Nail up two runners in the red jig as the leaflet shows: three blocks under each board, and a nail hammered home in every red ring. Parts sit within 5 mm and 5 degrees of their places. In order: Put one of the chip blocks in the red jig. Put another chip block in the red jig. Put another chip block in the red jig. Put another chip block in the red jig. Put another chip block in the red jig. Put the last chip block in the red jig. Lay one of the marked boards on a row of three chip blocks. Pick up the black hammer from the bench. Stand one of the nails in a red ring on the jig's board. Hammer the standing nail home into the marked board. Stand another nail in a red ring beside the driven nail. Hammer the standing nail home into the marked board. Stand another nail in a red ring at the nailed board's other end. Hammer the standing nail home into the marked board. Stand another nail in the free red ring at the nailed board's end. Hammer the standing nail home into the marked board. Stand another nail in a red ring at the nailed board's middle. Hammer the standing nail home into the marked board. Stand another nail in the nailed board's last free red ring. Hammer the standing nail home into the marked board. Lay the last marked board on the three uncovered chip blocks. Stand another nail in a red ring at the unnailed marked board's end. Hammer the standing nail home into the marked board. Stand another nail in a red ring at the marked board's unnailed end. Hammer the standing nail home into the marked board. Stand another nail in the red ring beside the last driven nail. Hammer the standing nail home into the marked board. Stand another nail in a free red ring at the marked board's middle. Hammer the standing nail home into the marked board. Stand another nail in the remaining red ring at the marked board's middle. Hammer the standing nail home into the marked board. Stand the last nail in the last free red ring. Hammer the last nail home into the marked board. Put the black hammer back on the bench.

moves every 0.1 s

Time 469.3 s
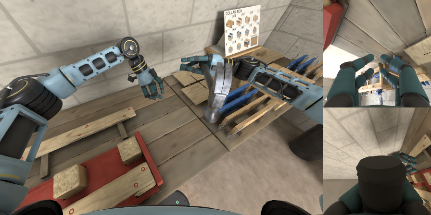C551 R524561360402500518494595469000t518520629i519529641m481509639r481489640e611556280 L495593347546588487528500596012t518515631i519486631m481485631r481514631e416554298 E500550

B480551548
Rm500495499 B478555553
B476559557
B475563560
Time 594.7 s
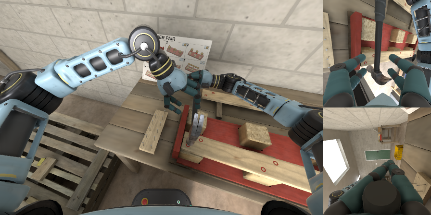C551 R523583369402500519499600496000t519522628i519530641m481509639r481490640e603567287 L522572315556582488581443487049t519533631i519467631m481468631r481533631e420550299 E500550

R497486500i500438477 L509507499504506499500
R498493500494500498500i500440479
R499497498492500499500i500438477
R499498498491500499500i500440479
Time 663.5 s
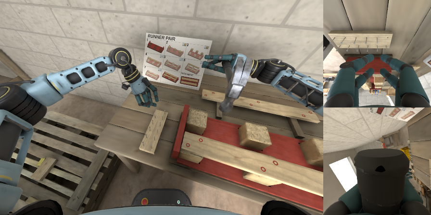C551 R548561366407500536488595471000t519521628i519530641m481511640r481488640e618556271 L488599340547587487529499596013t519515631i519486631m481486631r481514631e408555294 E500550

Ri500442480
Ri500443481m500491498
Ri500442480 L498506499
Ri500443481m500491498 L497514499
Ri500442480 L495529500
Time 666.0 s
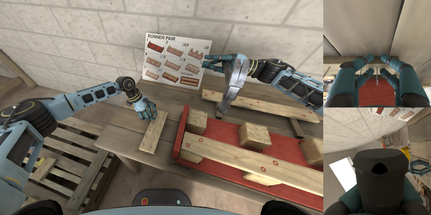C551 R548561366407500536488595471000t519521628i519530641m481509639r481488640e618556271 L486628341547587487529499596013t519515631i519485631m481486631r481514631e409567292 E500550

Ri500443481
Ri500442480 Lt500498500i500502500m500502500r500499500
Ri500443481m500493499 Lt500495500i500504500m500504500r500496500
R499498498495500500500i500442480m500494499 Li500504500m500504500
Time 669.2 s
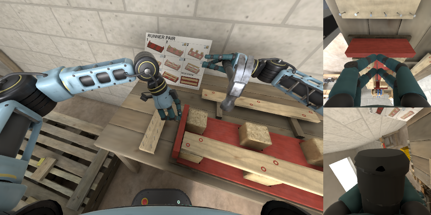C551 R548561366407500536488595470000t519521628i519530641m481514640r481488640e618556271 L514593315542590488529500596000t519506631i519492631m481492631r481508631e416550298 E500550

Ri500443481 L543500455501500502500
Ri500442480m500490498 L542502458
Ri500443481m500488497 L536507467
Ri500442480 L529514478
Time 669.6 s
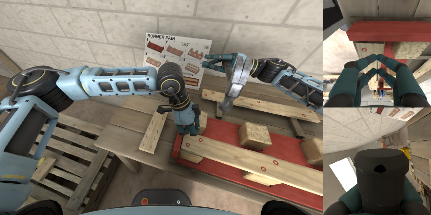C551 R548561366407500536488595470000t519521628i519530641m481512640r481488640e618556271 L527594303540591488529500596000t519506631i519492631m481492631r481508631e429547302 E500550

Ri500443481m500488496 L518514489
Ri500442480
Ri500443481m500489497
Ri500442480m500491497
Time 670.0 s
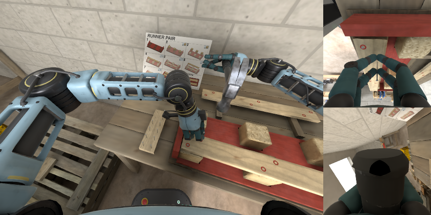C551 R548561366407500536489595470000t519521628i519530641m481507638r481488640e618556271 L532597300541590488529500596000t519506631i519492631m481492631r481508631e433549302 E500550

Ri500443481m500492498
Ri500442480m500491498
Ri500443481m500493498
Ri500442480m500492498
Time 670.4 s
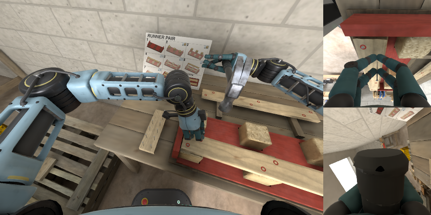C551 R548561366407500536488595470000t519521628i519530641m481506638r481488640e618556271 L532597300541590488529500596000t519506631i519492631m481492631r481508631e433549302 E500550

Ri500443481
Ri500442480
Ri500443481m500493499
Ri500442480
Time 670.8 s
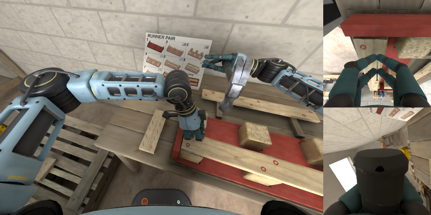C551 R548561366407500536489595470000t519521628i519530641m481508639r481488640e618556271 L532597301541590488529500596000t519506631i519492631m481492631r481508631e433549302 E500550

Ri500443481m500493499 L500500498
Ri500442480m500494499 L501502498500500501500
Ri500443481m500495499 L501505498499500501500
Ri500442480m500491498 L501506498
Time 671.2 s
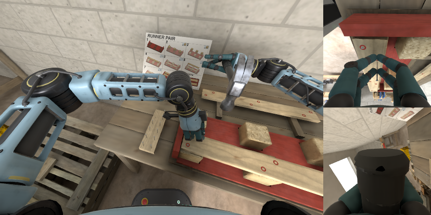C551 R548561366407500536488595470000t519521628i519530641m481513640r481488640e618556271 L533599300540591487529501596000t519506631i519492631m481492631r481508631e434549303 E500550

Ri500443481 L501506498499500500500
Ri500442480 L500506498
Ri500443481
Ri500442480
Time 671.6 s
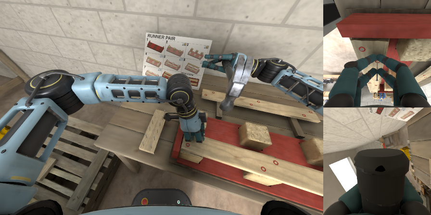C551 R548561366407500536488595470000t519521628i519530641m481511640r481488640e618556271 L533600300540591487529501596000t519506631i519492631m481492631r481508631e434550303 E500550

Ri500443481m500493498 L499500499
Ri500442480 L499500499
Ri500443481m500492498
Ri500442480m500491498
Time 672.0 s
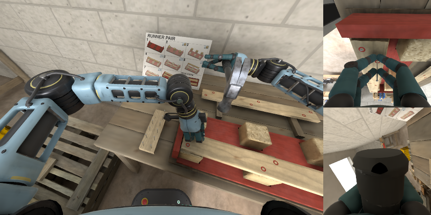C551 R548561366407500536488595470000t519521628i519530641m481511640r481488640e618556271 L533601300540591487529501596000t519506631i519492631m481492631r481508631e434550303 E500550

Ri500443481
Ri500442480m500490498
Ri500443481
Ri500442480
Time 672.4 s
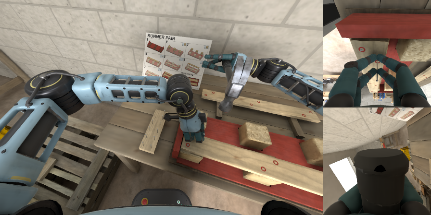C551 R548561366407500536488595470000t519521628i519530641m481511640r481488640e618556271 L533601300540591487529501596000t519506631i519492631m481492631r481508631e434550303 E500550

Ri500443481
Ri500442480
Ri500443481 L499500499500500499500
Ri500442480 L498500499500500498500
Ri500443481 L498500499499500497500
Ri500442480 L498500499499500497500
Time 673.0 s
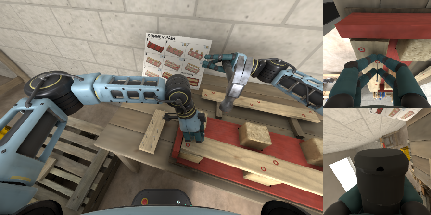C551 R548561366407500536488595470000t519521628i519530641m481511640r481488640e618556272 L533601300542590486529501596000t519506631i519492631m481492631r481508631e433551303 E500550

Ri500443481
Ri500442480
Ri500443481
Ri500442480m500489497
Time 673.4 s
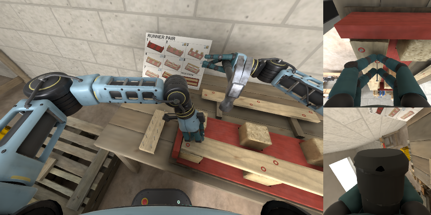C551 R548561366407500536488595470000t519521628i519530641m481511640r481488640e618556271 L533601300543589486529501596000t519506631i519492631m481492631r481508631e433552302 E500550

Ri500443481
Ri500442480
Ri500443481
Ri500442480
Ri500443481m500493499
Ri500442480
